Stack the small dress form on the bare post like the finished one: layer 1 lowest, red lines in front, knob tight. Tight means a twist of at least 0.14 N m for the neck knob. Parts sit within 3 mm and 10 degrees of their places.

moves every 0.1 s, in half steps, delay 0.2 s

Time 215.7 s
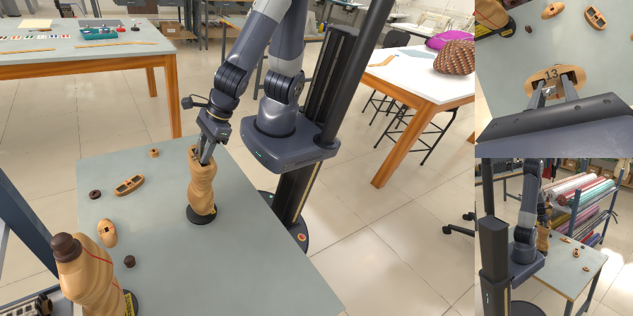C541 R483609381468593484453499588033e534486428

R522432513
R518414516500504500500
R504408516500508500500
R474428513500518500500
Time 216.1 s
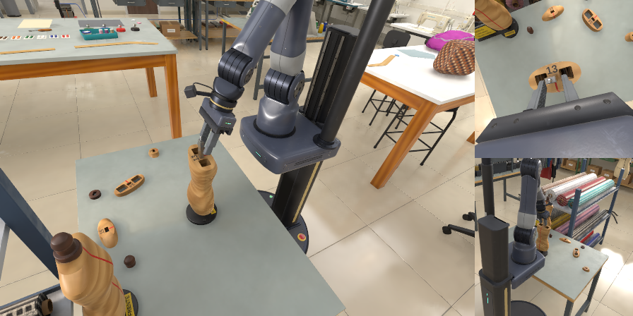C541 R486600382468593484453499588033e542484437

R433466511498528500500
R410508509500534500500
R411542513502536500500
R420564518502534500500
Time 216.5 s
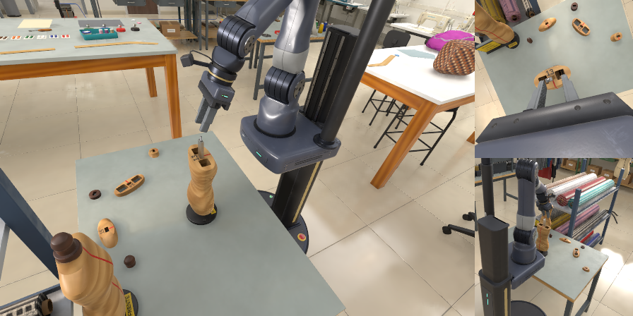C541 R481585385466593487465500594033e548484444

R426576522500532498500
R430580521500532498500
R430580523502530500500
R432580523502530500500
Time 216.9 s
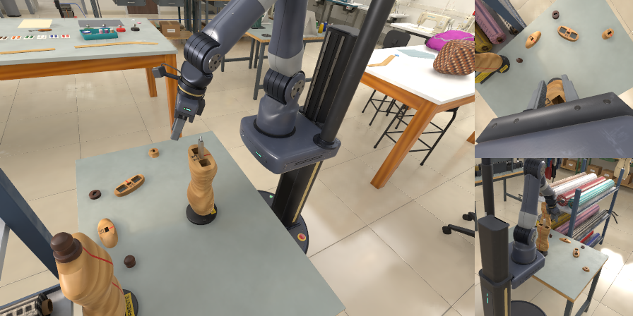C541 R463597389465594496490500599033e532486431

R432582523500530500500
R432584523500530500500
R434582523500530500500
R436582522500530502500
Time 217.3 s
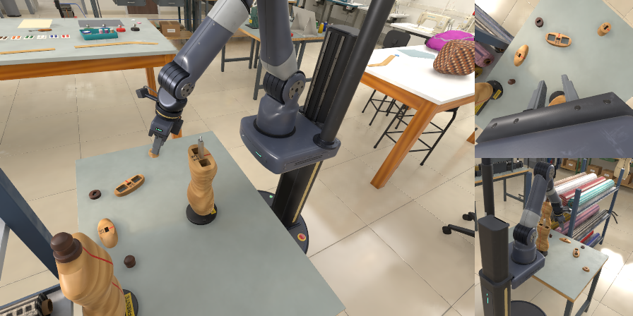C541 R448615393467594505513499599033e512495420

R436582522500528502500
R437582524500528502500
R439582524500530502500
R441584524498530502500
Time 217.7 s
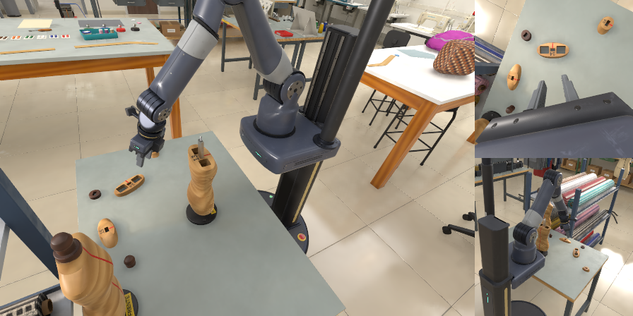C541 R433632398469594512534499594033e494508414

R441584524499526504500
R452576520501520504500
R470564516500512502500
R485540510
